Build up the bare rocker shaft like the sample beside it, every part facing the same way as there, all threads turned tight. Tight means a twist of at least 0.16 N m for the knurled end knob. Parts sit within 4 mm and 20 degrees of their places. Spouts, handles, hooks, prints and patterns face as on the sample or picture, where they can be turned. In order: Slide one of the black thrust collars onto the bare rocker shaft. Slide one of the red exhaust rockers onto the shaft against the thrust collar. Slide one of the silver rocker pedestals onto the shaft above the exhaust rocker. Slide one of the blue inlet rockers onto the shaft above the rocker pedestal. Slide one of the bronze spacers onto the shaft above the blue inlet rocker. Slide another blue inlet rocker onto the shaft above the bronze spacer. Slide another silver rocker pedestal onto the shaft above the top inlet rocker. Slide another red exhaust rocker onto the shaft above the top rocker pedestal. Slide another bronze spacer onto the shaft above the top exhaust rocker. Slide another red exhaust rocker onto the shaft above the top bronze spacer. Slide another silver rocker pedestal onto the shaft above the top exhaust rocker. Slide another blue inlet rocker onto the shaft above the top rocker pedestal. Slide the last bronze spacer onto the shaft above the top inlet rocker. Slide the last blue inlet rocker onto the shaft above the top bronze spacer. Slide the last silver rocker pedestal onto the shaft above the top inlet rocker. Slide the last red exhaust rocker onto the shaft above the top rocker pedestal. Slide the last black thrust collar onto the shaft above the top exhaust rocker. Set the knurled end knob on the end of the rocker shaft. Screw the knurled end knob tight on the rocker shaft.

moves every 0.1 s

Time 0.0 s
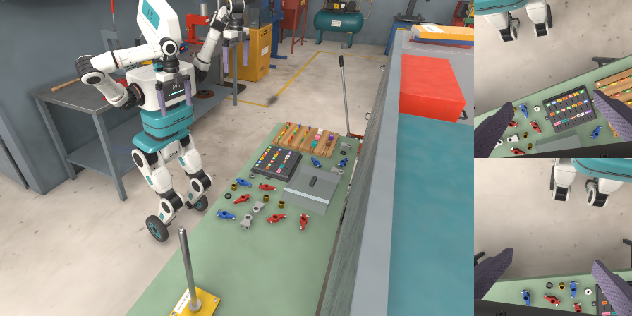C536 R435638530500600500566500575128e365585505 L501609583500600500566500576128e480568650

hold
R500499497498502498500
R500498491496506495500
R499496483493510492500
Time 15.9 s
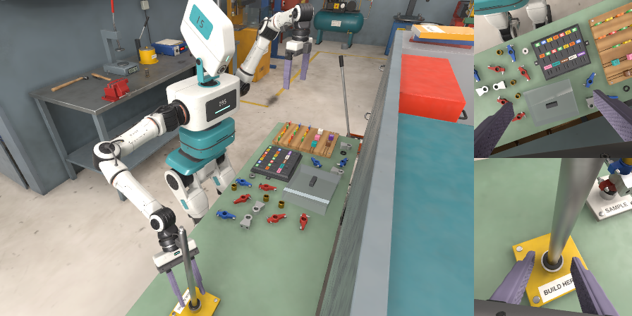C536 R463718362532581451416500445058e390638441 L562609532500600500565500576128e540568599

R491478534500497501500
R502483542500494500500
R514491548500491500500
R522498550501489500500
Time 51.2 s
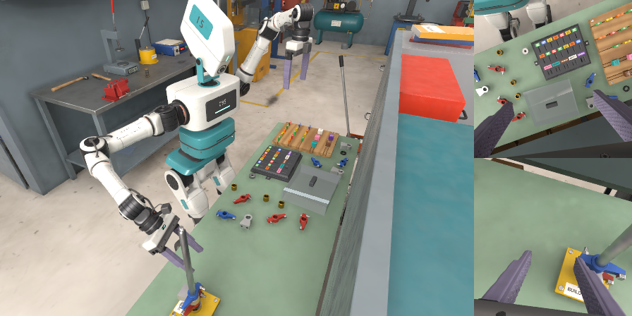C536 R468701385566574484476500403058e375639452 L562609532500600500565500576128e540568599

R531507546500485502500
R531506546500485501500
R530506546501485501500
R530506546501485501500
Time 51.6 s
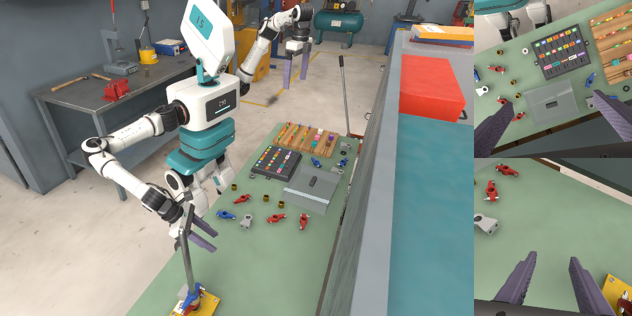C536 R482704405566575499499500400053e378639449 L562609532500600500565500576128e540568599

R530507546500485501500
R530507546500485502500
R530506545500486502500e521496486 Le500500499
R529506545500486501500e524494485
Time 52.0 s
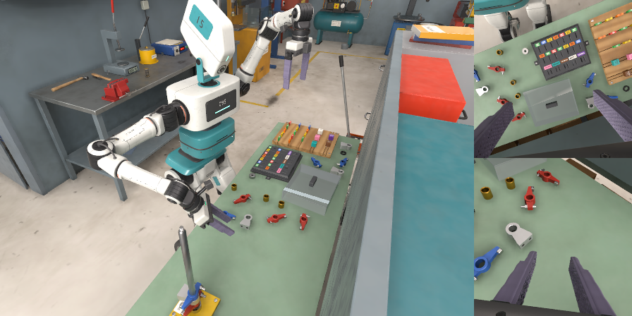C536 R495707425562577513521500402053e385638444 L562609532500600500565500576128e540568599

R529505544500485501500
R529508546500485502500
R530507545500485501500
R529506545500485501500
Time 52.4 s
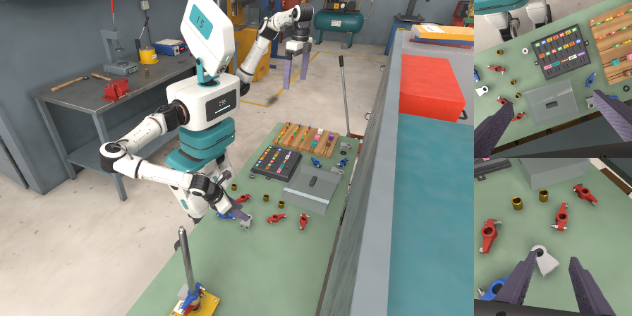C536 R508710444556578526542500409053e399636437 L562609532500600500565500576128e540568599

R528506545499486501500e541496488
R529506545499486501500e545494490
R529506544499486501500
R528506543499486501500
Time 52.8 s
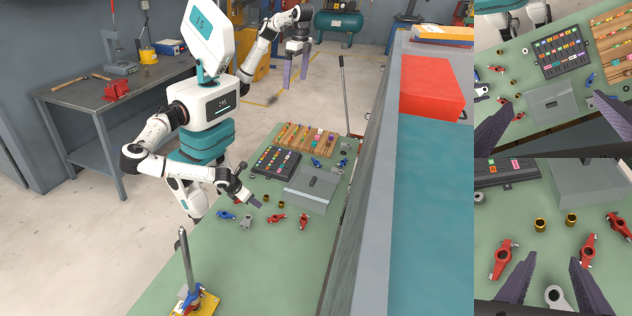C536 R521713464547580537561500421053e418634432 L562609532500600500565500576128e540569599

R525505541500487500500
R522505535500488500500
R516504525499491500500
R511502516499495500500
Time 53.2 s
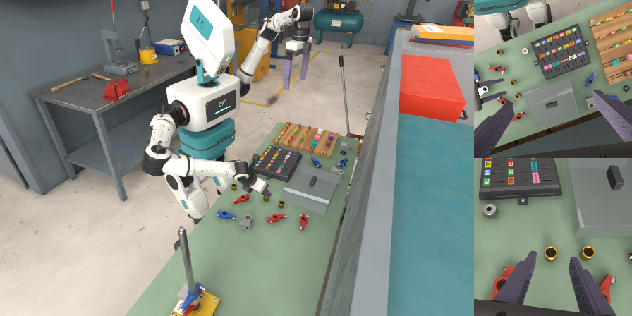C536 R531715479540581544574500433053e435635432 L562609532500600500565500576128e540569598

R505501508500498500500
hold
R500500500
hold
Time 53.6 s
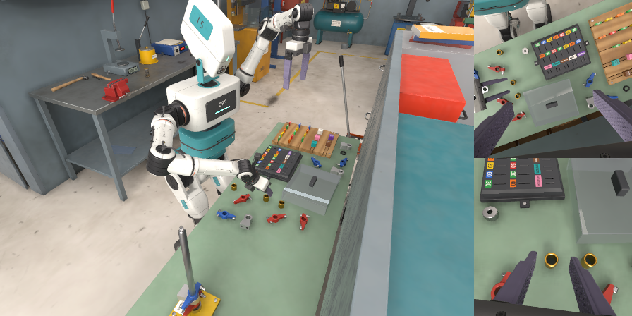C536 R532715481539581544575500434053e437636432 L562609532500600500565500576128e540569598

R501501501
R503508504
R506517507e513504502
R507523509
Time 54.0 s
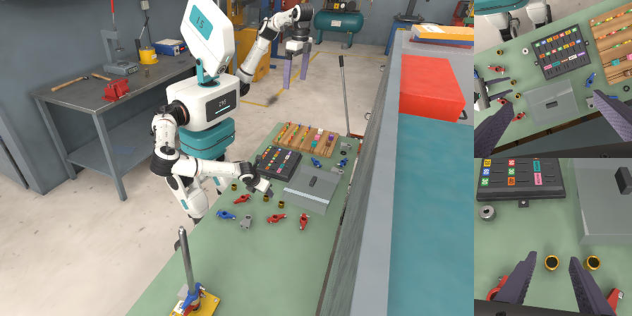C536 R534720483539581544575500434053e440637433 L562609532500600500565500576128e540568599

R507524507
R503523504
R501517502500500500460
R500510500500500500460
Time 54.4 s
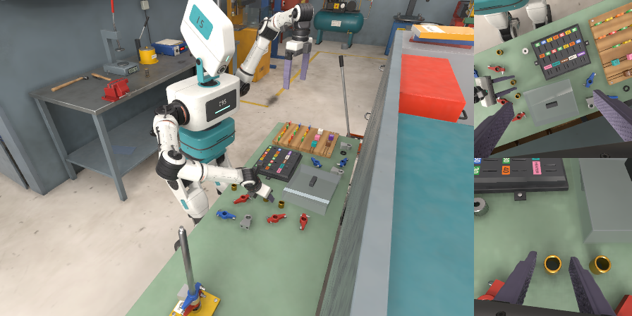C536 R535729485538581545575500434053e445641434 L562609532500600500565500576128e540568599

R500504500500500500460
hold
R501500500500500500460
R500500500500500500473
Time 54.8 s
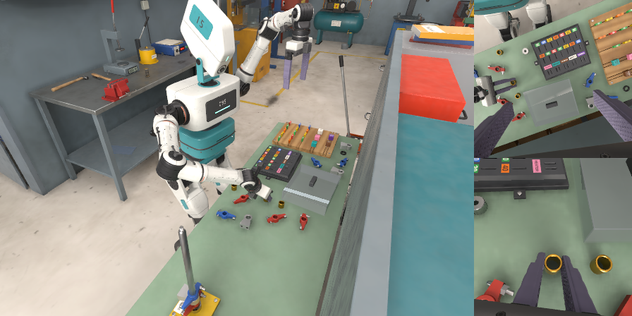C536 R535729485538581545575500434026e445642434 L562609532500600500565500576128e540568599

hold
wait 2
R500490499
R500479497500502500500
R497467492500506500500
